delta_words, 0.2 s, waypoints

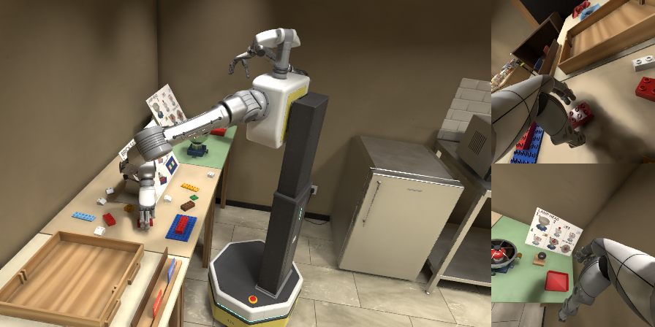R 12 479 2015, 0 100 0, -87 0 49, 104, tips 9 -10 133, 25 112 135, 7 113 135, -11 113 131. L -332 926 1090, 1 100 0, -29 0 96, 71, tips 11 -7 134, 25 -95 135, 7 -93 135, -11 -43 71. Base. Camera 951, 5 48 88, 99 -11 0

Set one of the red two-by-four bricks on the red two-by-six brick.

R right 0 tipaway 0 L right 1 down 6 tipaway 0 close 18t502490500i500511500m500511500r500500500 B500500500
